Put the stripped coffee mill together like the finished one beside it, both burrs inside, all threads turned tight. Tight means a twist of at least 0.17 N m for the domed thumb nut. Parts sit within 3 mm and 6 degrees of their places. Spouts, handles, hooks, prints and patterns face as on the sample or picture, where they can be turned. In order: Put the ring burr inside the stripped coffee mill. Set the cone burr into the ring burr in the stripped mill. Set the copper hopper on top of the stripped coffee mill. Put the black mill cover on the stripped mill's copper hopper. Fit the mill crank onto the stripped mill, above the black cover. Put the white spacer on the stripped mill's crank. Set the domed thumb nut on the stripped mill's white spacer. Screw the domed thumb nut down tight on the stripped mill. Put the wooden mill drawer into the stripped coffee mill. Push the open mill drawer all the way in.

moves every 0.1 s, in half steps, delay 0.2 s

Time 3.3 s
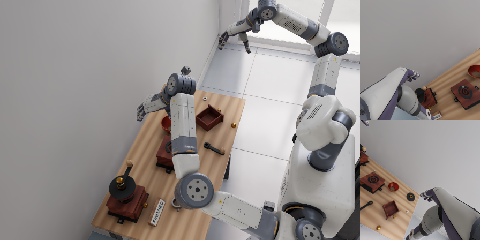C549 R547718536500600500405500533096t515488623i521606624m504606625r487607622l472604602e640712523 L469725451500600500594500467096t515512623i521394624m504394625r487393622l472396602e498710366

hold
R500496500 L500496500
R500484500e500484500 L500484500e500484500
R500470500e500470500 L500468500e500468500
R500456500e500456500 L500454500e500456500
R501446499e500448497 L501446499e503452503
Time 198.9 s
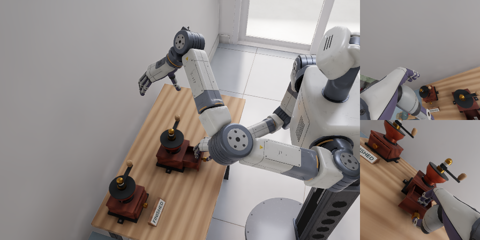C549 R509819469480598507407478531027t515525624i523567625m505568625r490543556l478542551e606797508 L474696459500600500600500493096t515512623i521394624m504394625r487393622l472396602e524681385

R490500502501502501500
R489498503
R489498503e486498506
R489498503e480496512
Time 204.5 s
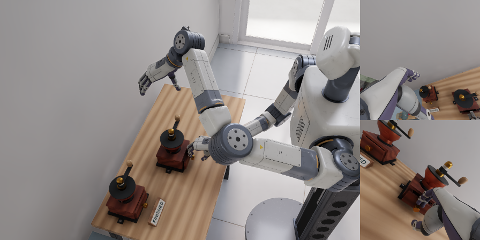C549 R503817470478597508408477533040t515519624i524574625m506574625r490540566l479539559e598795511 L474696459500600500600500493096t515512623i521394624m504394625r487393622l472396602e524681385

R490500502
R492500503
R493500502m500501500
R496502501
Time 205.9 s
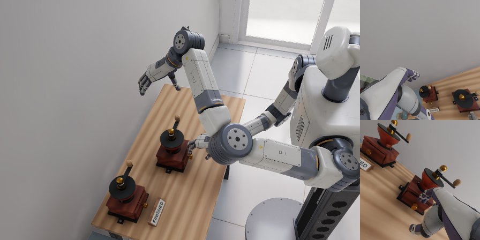C549 R508809469478597508408477533081t515500625i524595626m506597626r490540566l479539559e599796510 L474696459500600500600500493096t515512623i521394624m504394625r487393622l472396602e524681385

R523416491e467498479
R518434493e467496482
R513456496
R506478500
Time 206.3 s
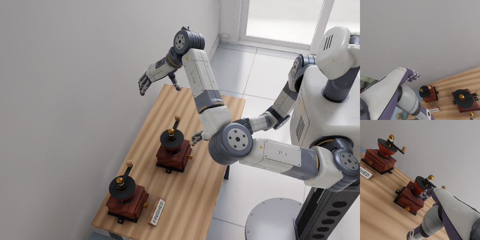C549 R513793467478597508408477533090t515494624i524599626m506600626r490540566l479539559e595796506 L474696459500600500600500493096t515512623i521394624m504394625r487393622l472396602e524681385

hold
R500500500
hold
hold
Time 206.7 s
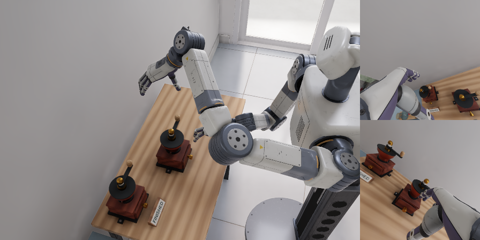C549 R514787466478597508408477533090t515494624i524599626m506600626r490540566l479539559e592795504 L474696459500600500600500493096t515512623i521394624m504394625r487393622l472396602e524681385

hold
hold
hold
hold
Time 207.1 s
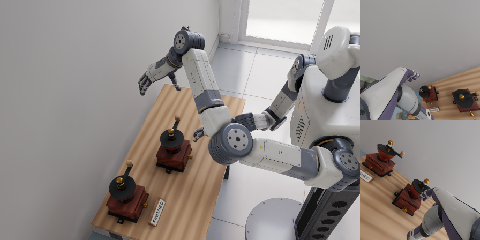C549 R514787466478597508408477533090t515494624i524599626m506600626r490540566l479539559e592795504 L474696459500600500600500493096t515512623i521394624m504394625r487393622l472396602e524681385

hold
hold
hold
hold
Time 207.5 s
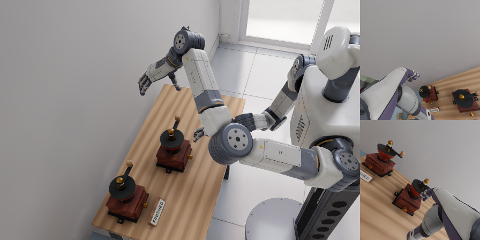C549 R514787466478597508408477533090t515494624i524599626m506600626r490540566l479539559e592795504 L474696459500600500600500493096t515512623i521394624m504394625r487393622l472396602e524681385

done
